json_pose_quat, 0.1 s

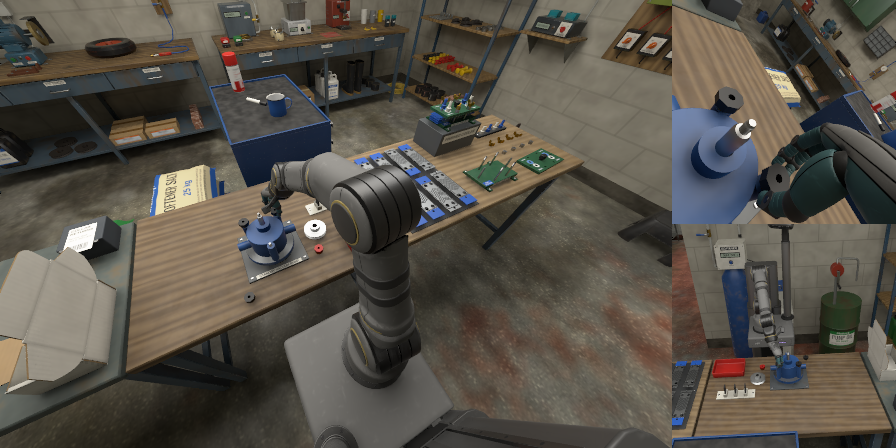R 525 83 133, -1 -2 -100, 95 33 -1, 26, tips 14 19 104, 20 58 106, 4 58 106. Base. Camera 8 125 659, 56 -28 -78, -45 -89 0
{"arm": {"position": [0.525, 0.083, 0.133], "rotation": [0.001, 0.580, 0.814, -0.008], "gripper": 0.026, "thumb": [0.014, 0.019, 0.104], "index": [0.020, 0.058, 0.106], "middle": [0.004, 0.058, 0.106]}, "base": [0.000, 0.000, 0.000]}

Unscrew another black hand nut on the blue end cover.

{"arm": {"position": [0.527, 0.083, 0.134], "rotation": [-0.001, 0.540, 0.841, 0.001], "gripper": 0.028, "thumb": [0.014, 0.017, 0.104], "index": [0.019, 0.059, 0.105], "middle": [0.005, 0.059, 0.105]}}
